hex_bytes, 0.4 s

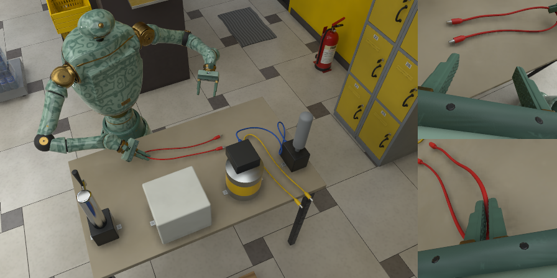R -362 1515 1071, 83 54 -11, -30 28 -91, 6. L -57 1392 1398, -15 57 -81, -98 0 19, 78. Base. Camera 1564, -2 79 62, 100 3 0

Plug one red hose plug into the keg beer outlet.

7BC8798577F98098269938008008008008008004B1800800800
